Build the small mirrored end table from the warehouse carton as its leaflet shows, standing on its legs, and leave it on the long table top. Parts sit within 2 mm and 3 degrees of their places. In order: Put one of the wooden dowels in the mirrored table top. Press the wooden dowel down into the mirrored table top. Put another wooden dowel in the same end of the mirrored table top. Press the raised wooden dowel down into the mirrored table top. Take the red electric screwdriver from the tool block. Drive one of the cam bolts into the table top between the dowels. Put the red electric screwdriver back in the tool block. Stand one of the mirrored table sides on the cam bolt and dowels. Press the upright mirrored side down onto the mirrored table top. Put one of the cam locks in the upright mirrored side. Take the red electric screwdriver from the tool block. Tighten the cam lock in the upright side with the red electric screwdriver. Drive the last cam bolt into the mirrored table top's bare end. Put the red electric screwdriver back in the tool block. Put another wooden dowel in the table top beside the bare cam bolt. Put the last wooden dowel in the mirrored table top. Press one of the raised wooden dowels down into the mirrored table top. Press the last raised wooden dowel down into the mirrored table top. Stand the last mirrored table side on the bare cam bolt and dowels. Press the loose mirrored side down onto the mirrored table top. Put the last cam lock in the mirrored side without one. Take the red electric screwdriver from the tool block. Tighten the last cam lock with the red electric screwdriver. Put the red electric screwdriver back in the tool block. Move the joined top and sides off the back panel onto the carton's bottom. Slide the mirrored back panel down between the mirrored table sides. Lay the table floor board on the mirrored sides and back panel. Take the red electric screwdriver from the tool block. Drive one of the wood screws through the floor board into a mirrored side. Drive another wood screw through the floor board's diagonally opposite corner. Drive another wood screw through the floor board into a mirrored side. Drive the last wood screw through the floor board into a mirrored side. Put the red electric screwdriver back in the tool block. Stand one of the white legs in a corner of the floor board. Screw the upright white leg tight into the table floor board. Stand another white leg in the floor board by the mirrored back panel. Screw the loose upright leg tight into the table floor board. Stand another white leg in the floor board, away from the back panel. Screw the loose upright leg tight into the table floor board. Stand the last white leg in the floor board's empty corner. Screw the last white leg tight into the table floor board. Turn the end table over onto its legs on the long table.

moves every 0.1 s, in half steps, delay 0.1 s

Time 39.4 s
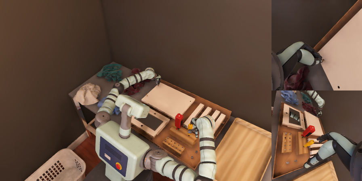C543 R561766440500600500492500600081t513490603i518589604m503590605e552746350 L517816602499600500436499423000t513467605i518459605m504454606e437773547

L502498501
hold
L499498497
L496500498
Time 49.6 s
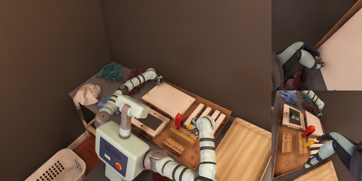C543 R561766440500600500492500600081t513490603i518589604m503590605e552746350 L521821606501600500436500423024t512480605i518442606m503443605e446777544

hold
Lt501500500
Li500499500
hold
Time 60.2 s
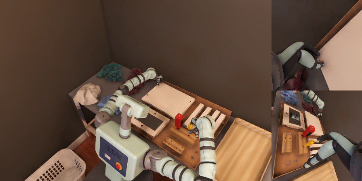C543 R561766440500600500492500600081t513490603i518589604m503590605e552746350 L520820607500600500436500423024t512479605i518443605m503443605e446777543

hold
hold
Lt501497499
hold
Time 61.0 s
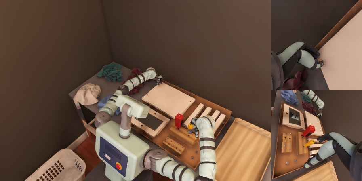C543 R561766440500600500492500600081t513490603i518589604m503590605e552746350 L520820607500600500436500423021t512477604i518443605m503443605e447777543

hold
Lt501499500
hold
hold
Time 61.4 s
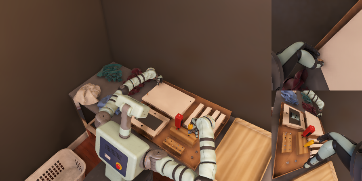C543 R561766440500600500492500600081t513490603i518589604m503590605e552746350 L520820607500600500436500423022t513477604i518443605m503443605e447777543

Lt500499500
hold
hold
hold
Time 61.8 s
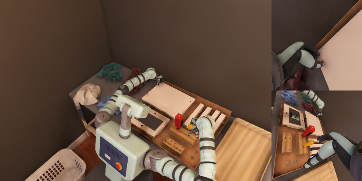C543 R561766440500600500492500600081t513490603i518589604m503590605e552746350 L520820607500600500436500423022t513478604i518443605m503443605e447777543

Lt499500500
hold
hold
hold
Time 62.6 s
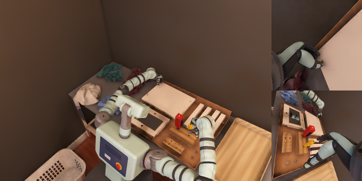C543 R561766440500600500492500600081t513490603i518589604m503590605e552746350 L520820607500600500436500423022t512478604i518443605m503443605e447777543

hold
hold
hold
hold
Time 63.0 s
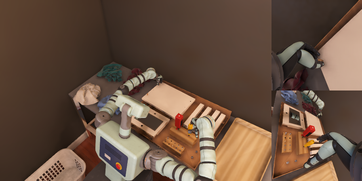C543 R561766440500600500492500600081t513490603i518589604m503590605e552746350 L520820607500600500436500423022t513478604i518443605m503443605e447777543

hold
hold
hold
hold
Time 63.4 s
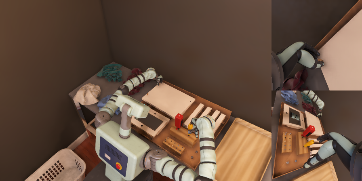C543 R561766440500600500492500600081t513490603i518589604m503590605e552746350 L520820607500600500436500423022t513478604i518443605m503443605e447777543

hold
hold
hold
hold
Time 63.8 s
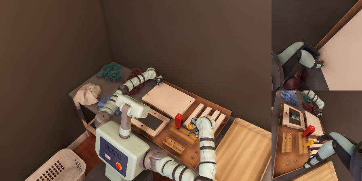C543 R561766440500600500492500600081t513490603i518589604m503590605e552746350 L520820607500600500436500423022t513478604i518443605m503443605e447777543

hold
hold
hold
hold
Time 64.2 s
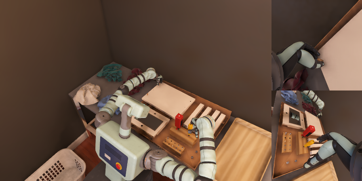C543 R561766440500600500492500600081t513490603i518589604m503590605e552746350 L520820607500600500436500423022t513478604i518443605m503443605e447777543

hold
hold
hold
hold
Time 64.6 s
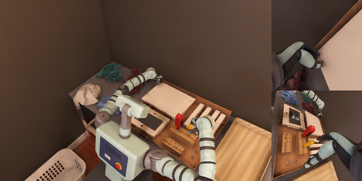C543 R561766440500600500492500600081t513490603i518589604m503590605e552746350 L520820607500600500436500423022t513478604i518443605m503443605e447777543

hold
hold
hold
hold
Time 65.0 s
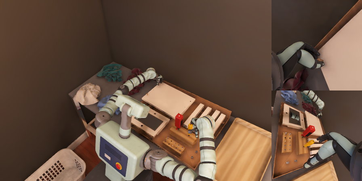C543 R561766440500600500492500600081t513490603i518589604m503590605e552746350 L520820607500600500436500423022t513478604i518443605m503443605e447777543

hold
hold
L496492496
L496486496
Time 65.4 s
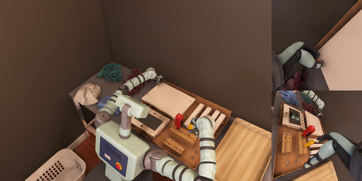C543 R561766440500600500492500600081t513490603i518589604m503590605e552746350 L520820607500600500436500423022t513478604i518443605m503443605e447777543

L493484492
L493486488
L493490488503500499500
L494492490
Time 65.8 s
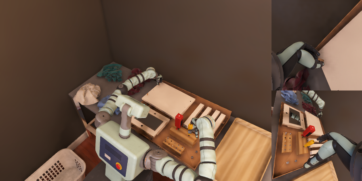C543 R561766440500600500492500600081t513490603i518589604m503590605e552746350 L520818606500600500436500423022t513478604i518443605m503443605e444776544

L495494493
hold
hold
hold
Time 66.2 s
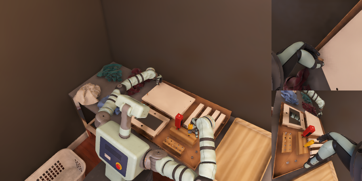C543 R561766440500600500492500600081t513490603i518589604m503590605e552746350 L519817605500600501436501423022t513478604i518443605m503443605e442775545

hold
hold
L498496499
hold
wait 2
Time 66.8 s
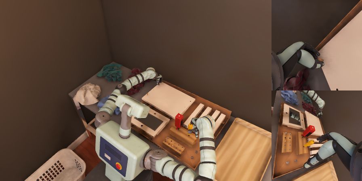C543 R561766440500600500492500600081t513490603i518589604m503590605e552746350 L519817605500600501436501423022t513478604i518443605m503443605e442775545

Lt500495500i500504500m500505500
hold
Li500504500m500505500
Lt500496500i500504500m500505500
Lt500496500i500504500m500505500
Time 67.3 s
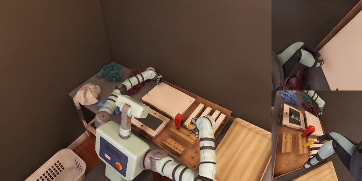C543 R561766440500600500492500600081t513490603i518589604m503590605e552746350 L519817605500600501436501423013t513473604i518447605m503448605e442775545

L497496496t499496500i500504500m500506500
Lt499496500i500505500m500506500
Lt500496500i500505500m500506500
Lt500496500i500505500
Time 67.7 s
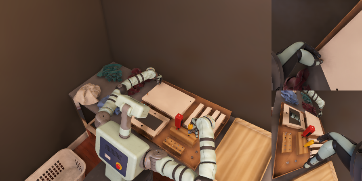C543 R561766440500600500492500600081t513490603i518589604m503590605e552746350 L519817605500600501436501423003t513469605i518452605m503455606e442775545

Lt500499500i500504500m500500499
Lt501491497i499506498m501504498
Lt502482492i499511494m501507496
Lt502482492i499511494
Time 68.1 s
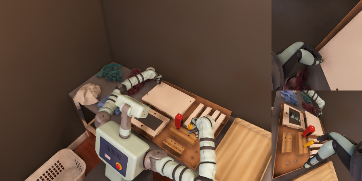C543 R561766440500600500492500600081t513490603i518589604m503590605e552746350 L519817605500600501436501423000t513467604i518456605m504457605e442775545

Lt502482492m500507496
Lt501485493
Lt503486494i499508496
Lt503486493i499509496m500503499
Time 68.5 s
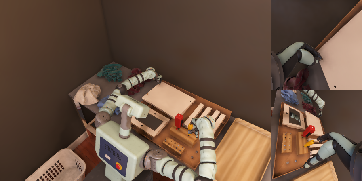C543 R561766440500600500492500600081t513490603i518589604m503590605e552746350 L519817605500600501436501423000t512461602i518459604m503461603e442775545

Lt503485492i498510495m501504498
Lt503484492i497511495
Lt504483491i497512494m501505497
Li499513493
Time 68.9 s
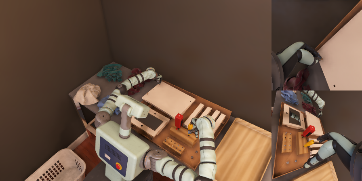C543 R561766440500600500492500600081t513490603i518589604m503590605e552746350 L520817605500600501436501423000t512460602i517458604m504461603e442775545

Lt504482490m500506497
Lt502489495i498509496m499504498
Lt502496499i499504499m499502500
Lt502493497i499506497m499502499
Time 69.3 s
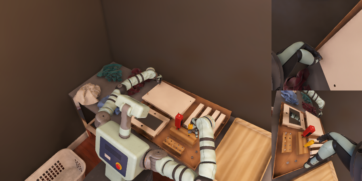C543 R561766440500600500492500600081t513490603i518589604m503590605e552746350 L519817605500600501436501423000t512460602i518458605m503461604e442775545

Lt502493497i499507497
Lt502494498i499506498
Lt502492497i499508497m501503499
Lt502494498i499506498m501501500
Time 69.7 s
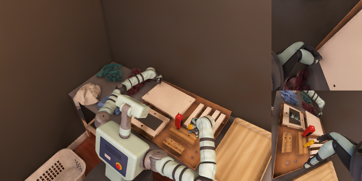C543 R561766440500600500492500600081t513490603i518589604m503590605e552746350 L519817605500600501436501423000t512460602i518457605m503461603e442775545

Lt502495498i499506497
L496492498t501500499i499501498m500497500
L496488498t501510501i500493500m499489501
L496488498t500517502i499488501m499486501
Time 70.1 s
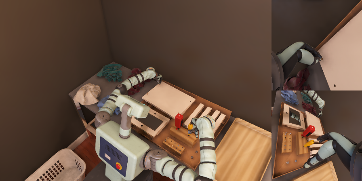C543 R561766440500600500492500600081t513490603i518589604m503590605e552746350 L519816605500600501436501423000t512460602i519456605m504460604e442775545

L498492499t500517503i499489501m500484502
L499496502i499491501
L501498503i500496500
L503498504t500502500
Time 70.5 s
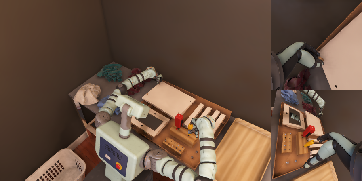C543 R561766440500600500492500600081t513490603i518589604m503590605e552746350 L520815605500600501436501423020t512476605i517444606m504444605e443775545

L504500502
L502506501500500500500
L498512499
L494514495
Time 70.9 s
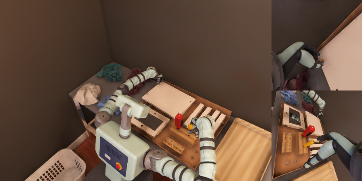C543 R561766440500600500492500600081t513490603i518589604m503590605e552746350 L521817606500600501436501423022t513478604i518443605m504443605e446775543

L491510491
L488504488
L485498486
L484498483
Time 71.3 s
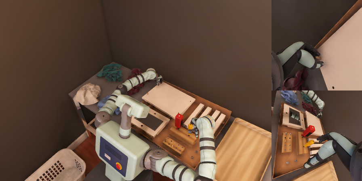C543 R561766440500600500492500600081t513490603i518589604m503590605e552746350 L520819605500600501436501423022t513478604i518443605m504443605e443777545

L484498483
L484498483i500502500
L484496483m500502499
L486496484
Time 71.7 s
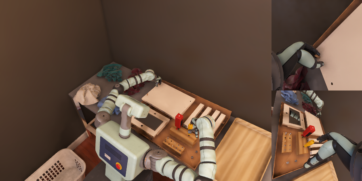C543 R561766440500600500492500600081t513490603i518589604m503590605e552746350 L516819601500600501436501423023t513478604i518443606m504442606e435776548

L487496487
L494496495i499501499
L501496503m500503499
L505496507
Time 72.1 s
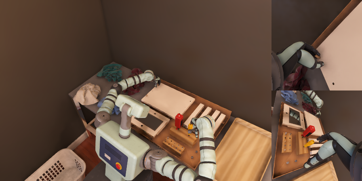C543 R561766440500600500492500600081t513490603i518589604m503590605e552746350 L515819600500600501436501423022t513478604i518444605m504443605e433776548

L504498506m500501500
L501498503i501499500m500499500
L498496499m500499501
hold
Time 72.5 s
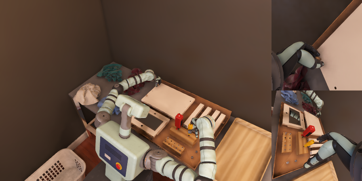C543 R561766440500600500492500600081t513490603i518589604m503590605e552746350 L516820601500600501436501423021t513478604i518444605m504444605e436776547

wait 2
L499496502t500495500i500503501m500505500
L500494504497502501500
L501494503t500495500i500504500m500506500
L500496500500500500500t500495500i500506500m500506500
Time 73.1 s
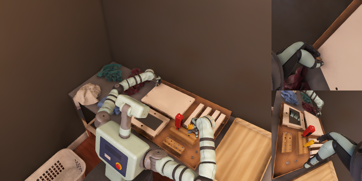C543 R561766440500600500492500600081t513490603i518589604m503590605e552746350 L517819602500600500435500424016t513475605i518445606m504447606e437776547

Lt500496500i500506500m500506500
Lt500496500i500506500m500506500
Lt500495500i500507500m500506500
Lt500495500i500507500
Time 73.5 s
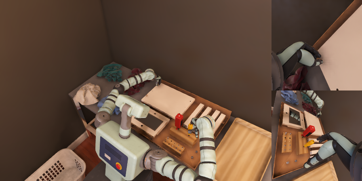C543 R561766440500600500492500600081t513490603i518589604m503590605e552746350 L517819602500600500435500424004t513470605i518452606m503454606e438776547

Lt500497499i499502499m500502499
Lt500496498i499502498m500501498
Li499500498
Lt500493499i500503499m500505499
